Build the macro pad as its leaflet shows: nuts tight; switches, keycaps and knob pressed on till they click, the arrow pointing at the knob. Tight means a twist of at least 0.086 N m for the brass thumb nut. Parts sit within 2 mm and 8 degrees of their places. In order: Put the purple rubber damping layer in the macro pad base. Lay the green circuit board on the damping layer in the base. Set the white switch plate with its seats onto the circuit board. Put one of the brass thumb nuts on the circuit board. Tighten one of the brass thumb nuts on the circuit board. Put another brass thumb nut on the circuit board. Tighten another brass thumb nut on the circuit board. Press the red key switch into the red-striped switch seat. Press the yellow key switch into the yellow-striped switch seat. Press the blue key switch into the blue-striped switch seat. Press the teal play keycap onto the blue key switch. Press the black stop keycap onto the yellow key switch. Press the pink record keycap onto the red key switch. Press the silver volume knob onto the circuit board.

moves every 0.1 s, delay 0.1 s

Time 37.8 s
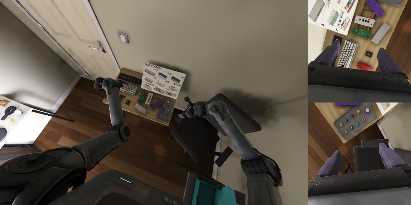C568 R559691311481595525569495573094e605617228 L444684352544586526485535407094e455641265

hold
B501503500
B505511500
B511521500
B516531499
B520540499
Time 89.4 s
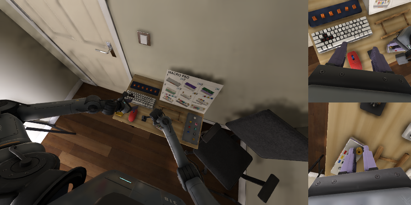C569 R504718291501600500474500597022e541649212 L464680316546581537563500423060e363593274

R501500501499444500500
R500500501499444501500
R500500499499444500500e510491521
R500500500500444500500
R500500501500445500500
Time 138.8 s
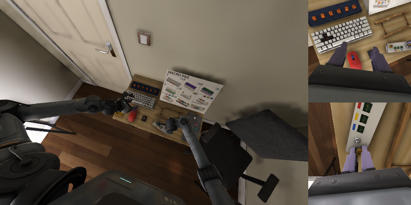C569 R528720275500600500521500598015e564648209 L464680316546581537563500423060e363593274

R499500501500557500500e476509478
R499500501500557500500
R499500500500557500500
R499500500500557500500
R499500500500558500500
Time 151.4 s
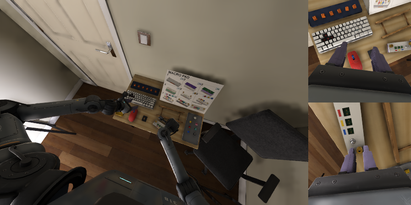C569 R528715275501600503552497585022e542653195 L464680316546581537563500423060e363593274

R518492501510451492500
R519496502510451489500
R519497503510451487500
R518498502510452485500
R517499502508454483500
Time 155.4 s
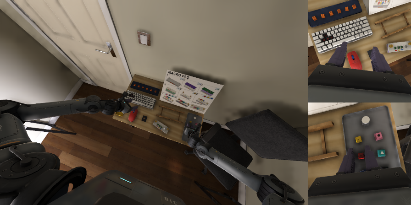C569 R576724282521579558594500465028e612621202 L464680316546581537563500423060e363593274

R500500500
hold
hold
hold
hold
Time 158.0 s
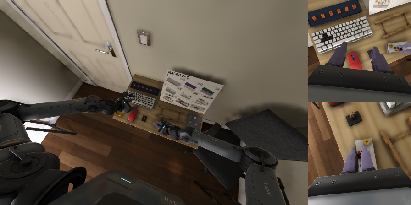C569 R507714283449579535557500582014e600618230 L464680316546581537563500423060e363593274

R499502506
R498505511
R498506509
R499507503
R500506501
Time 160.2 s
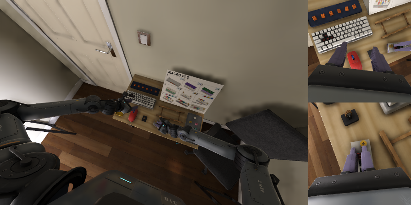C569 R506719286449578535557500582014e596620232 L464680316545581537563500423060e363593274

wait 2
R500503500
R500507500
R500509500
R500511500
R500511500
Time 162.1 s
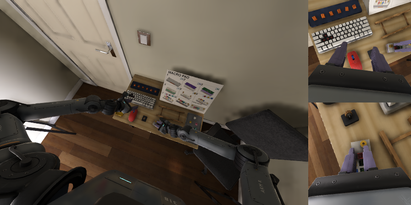C569 R506719286449579535557500582021e596620232 L464680316545581537563500423060e363593274

hold
R500499500
R500498500500500500480
hold
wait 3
R500503500
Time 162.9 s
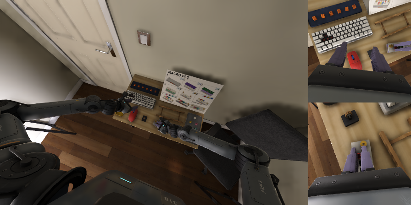C569 R506718286449579535557500582013e596620232 L464680316546581537563500423060e363593274

R500505500
R500507500
R500509500
hold
hold
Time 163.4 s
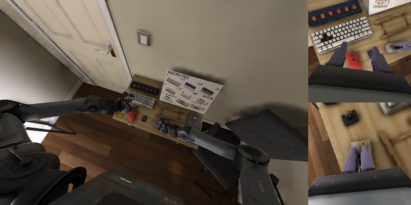C569 R506719286449578535557500582013e596620231 L464680316546581537563500423060e363593274

R500504500
R500500500
R500499500
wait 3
R500498500
R500498500500500501510
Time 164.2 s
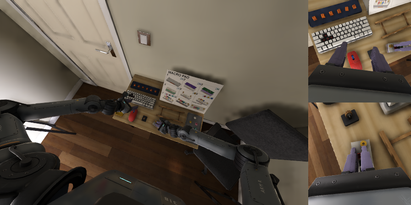C569 R506719286449579535557500582013e596620232 L464680316546581537563500423060e363593274

R500498500500500501508
hold
hold
hold
hold
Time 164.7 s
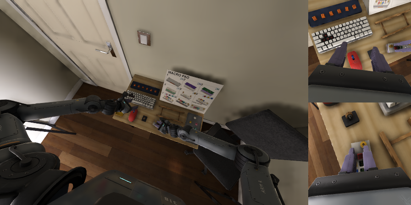C569 R506718286449578535557500582021e596620232 L464680316545581537563500423060e363593274

R501499500
R505486500500503500500
R514475501500506500507
R534479503500513499500
R552488505500522500500
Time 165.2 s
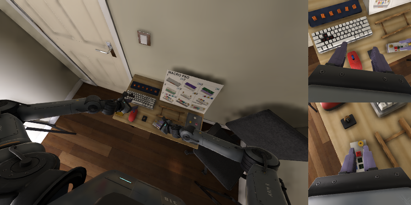C569 R511711286451578539563500578021e601617230 L464680316546581537563500423060e363593274

R560496504500528500500
R562499505500531500500
R561500505500533500500e516497472
R561501506501534500500e512497476
R561501505501533500500
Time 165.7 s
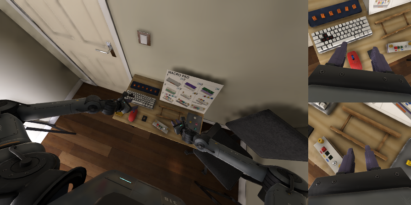C569 R544709289480578559595500532028e613614213 L464680316546581537563500423060e363593274

R561502505500532500500
R560504505500528500500
R555507505500524499500
R539512503500516499500
R520516502500508500500
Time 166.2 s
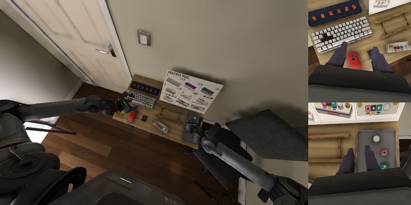C569 R576712291513578561598500479028e617613204 L464680316546581537563500423060e363593274

R508512501500504500500
R502505500
hold
R500500500
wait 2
R501507503
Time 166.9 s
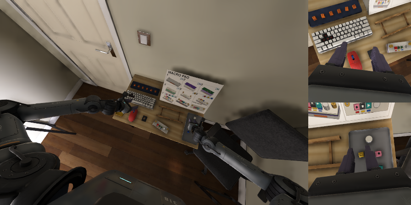C569 R580716291516578560597500474028e615615204 L464680316546581537563500423060e363593274

R501514505501501500500
R500515503
R500512500
R501509499
R500506500
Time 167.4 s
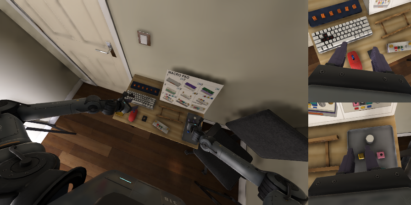C569 R580722292516578561596500473028e613619206 L464680316545581537563500423060e363593274

hold
hold
R500499500500500500472
hold
hold
hold
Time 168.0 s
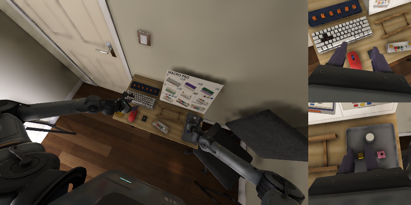C569 R580723292516578561596500474022e612619206 L464680316546581537563500423060e363593274

hold
hold
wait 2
R500483500500498500500
R495468499500495500500
R476468497499488500500
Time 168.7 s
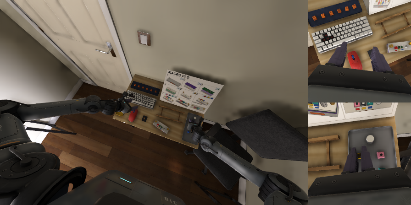C569 R580718292515578561597500476013e613618205 L464680316545581537563500423060e363593274

R454478494499479500500
R441488492500472500500e501494510
R440495491501468500500e498496514
R440499491500466500500
R439500491500465500500
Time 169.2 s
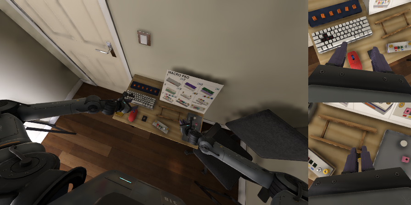C569 R553709289486578561597499523013e616612208 L464680316546581537563500423060e363593274

R439500492500466501500
R440500492499467501500
R441501491499470500500
R445502492500476500500
R460507494500484500500
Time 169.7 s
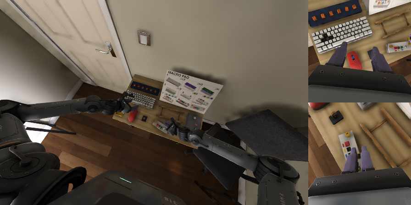C569 R522710285455578544570500572013e609614222 L464680316545581537563500423060e363593274

R478511497500492500500
R491509498500497500500
R497504499500499500500
hold
hold
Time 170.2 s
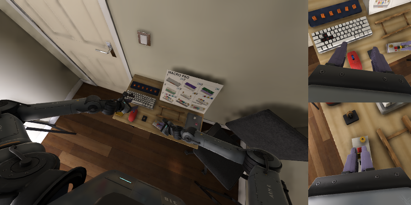C569 R510713283449578536557499582013e602617228 L464680316545581537563500423060e363593274

R500506500499499500500
R500511500
R499509500
R500505500
R501504500
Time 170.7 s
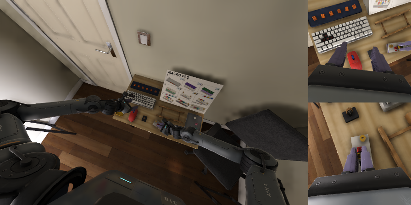C569 R510717283448578535556500583013e600618229 L464680316545581537563500423060e363593274

R500503500
R500503500
R500503500
hold
R500501500500500500500
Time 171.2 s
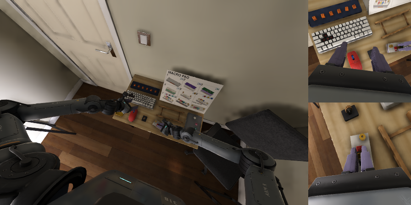C569 R510718283448578535556500583013e600619228 L464680316546581537563500423060e363593274

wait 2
R500503500
R500506500
R500508500
R500509500
R500509500
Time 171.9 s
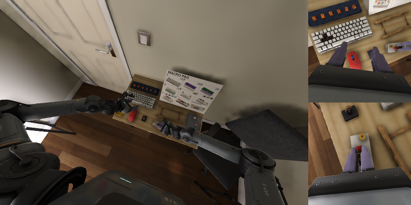C569 R510719283448578535556500583013e600620228 L464680316546581537563500423060e363593274

R500508500
R500504500
R500501500
R500500500
hold
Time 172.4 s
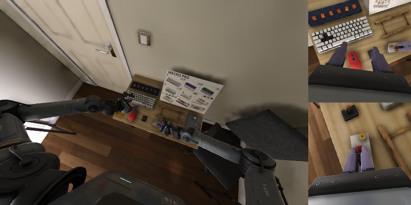C569 R510719283448578535556500583013e600620228 L464680316545581537563500423060e363593274

hold
R500500501500500500510
R500500501500500500508
hold
hold
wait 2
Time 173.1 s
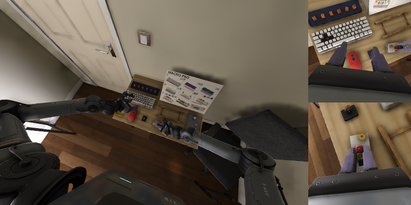C569 R510719283448578535556500583021e600620228 L464680316546581537563500423060e363593274

R501492499500501500500
R504480499500503500500e511489500
R517477497500508500507
R536483493500515500500
R549491489499521500500
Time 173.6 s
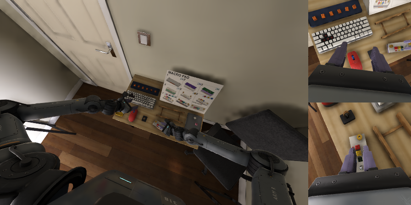C569 R515711283452578540564500577021e605616226 L464680316546581537563500423060e363593274

R554497489499526499500
R554499490500529499500
R553500490500531500500
R554501489499531500500
R554501490499530500500
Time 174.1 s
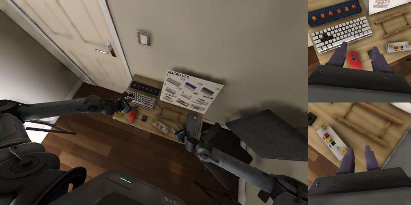C569 R545709276479579557594501534028e617612206 L464680316546581537563500423060e363593274

R552503491500526499500e507495479
R549506491500522499500e506494484
R539510492500517500500
R523515495500510500500
R510514498500505500500
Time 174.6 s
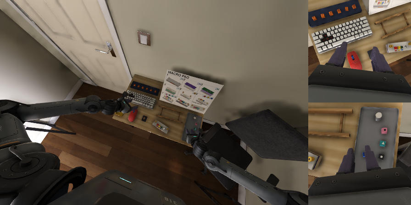C569 R570712271504580560600500492028e620610194 L464680316546581537563500423060e363593274

R503508500
hold
hold
hold
R500507503
R501514506500501499500
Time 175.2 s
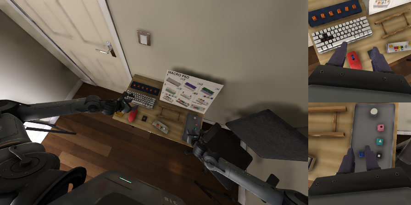C569 R572716270506580560599501490028e620612194 L464680316545581537563500423060e363593274

R501515504
R500513501
R500509500
R499505500
R500503500
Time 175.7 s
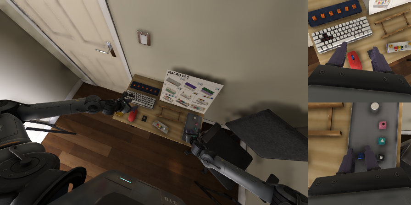C569 R572722272507580560599500489028e617616196 L464680316545581537563500423060e363593274

hold
hold
R500499500500500500472
hold
hold
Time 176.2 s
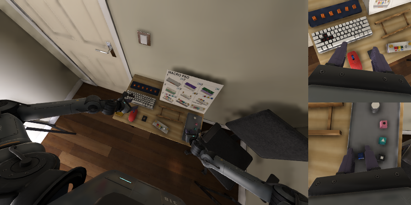C569 R572723272507580560599500489028e616616197 L464680316546581537563500423060e363593274

hold
hold
hold
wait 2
R500486500500499500500
R497472500500497500500
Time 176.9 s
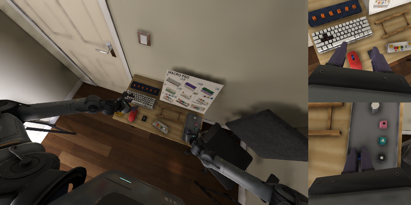C569 R572722272507580560599500489013e616616197 L464680316545581537563500423060e363593274

R483470503500490500500
R464476505500481500500
R452484507500475500500e500495516
R448492508500472501500e496499523
R448498508499470501500e493501527
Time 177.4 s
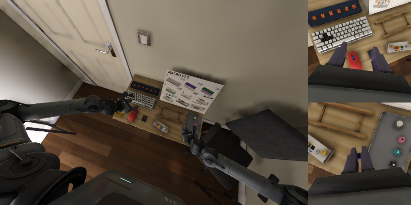C569 R556709275488580559598499520013e620610198 L464680316545581537563500423060e363593274

R448500507499469500500e490502530
R448500507500469500500e487503534
R448501506500470500500e483503537
R449501506499474500500
R453502507499479500500
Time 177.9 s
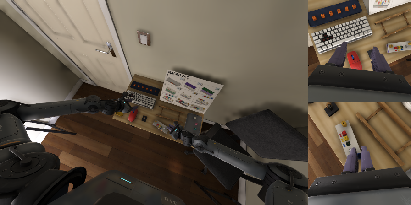C569 R526710279458580543571499571013e613612216 L464680316545581537563500423060e363593274

R468507505500486500500
R484511502500493500500
R494509500
R497504500
hold
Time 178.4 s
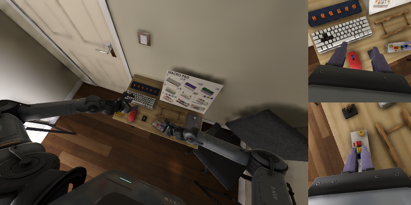C569 R514713281451580534557500582013e604615227 L464680316545581537563500423060e363593274

hold
hold
R500506499
R500511499500499501500
R500509500
R501505501
